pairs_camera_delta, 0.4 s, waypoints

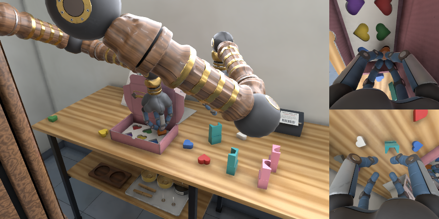R 231 -7 1018, 4 88 47, -87 -20 44, 55, tips 0 -38 179, 37 0 179, 0 37 179, -37 0 179. L -21 74 1063, 11 82 56, -32 -51 80, 14, tips 0 17 179, 17 0 179, 0 -17 179, -17 0 179. Base. Camera 1425, -4 -88 -47

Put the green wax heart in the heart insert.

R: position x=+0 y=+0 z=+0 rotation rx=+0.0 ry=+0.0 rz=-0.1 grip=+1 thumb thumb_x=+0 thumb_y=+0 thumb_z=-1 index index_x=+0 index_y=+0 index_z=+0 middle middle_x=+0 middle_y=+0 middle_z=+0 ring ring_x=+0 ring_y=+0 ring_z=+0 | L: position x=+0 y=+7 z=+2 grip=-1 thumb thumb_x=+0 thumb_y=-1 thumb_z=+0 index index_x=+0 index_y=+0 index_z=+0 middle middle_x=+0 middle_y=+0 middle_z=+0 ring ring_x=+0 ring_y=+0 ring_z=+0 | base forward=+0 left=+0 turn_left=+0.0
